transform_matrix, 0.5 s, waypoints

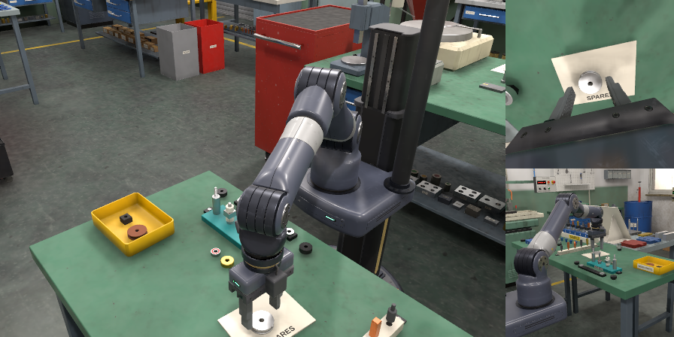R 623 273 860, 0 0 -100, -100 1 0, 58. Base. Camera 999 660 1475, -58 -64 -51, -74 67 1
matrix: -0.006 -1.000 0.001 0.623 -1.000 0.006 0.002 0.273 -0.002 -0.001 -1.000 0.860; gripper: 0.058
base: 0.000 0.000 0.000

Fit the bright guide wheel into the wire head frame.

matrix: -0.006 -1.000 0.001 0.622 -1.000 0.006 0.003 0.274 -0.003 -0.001 -1.000 0.840
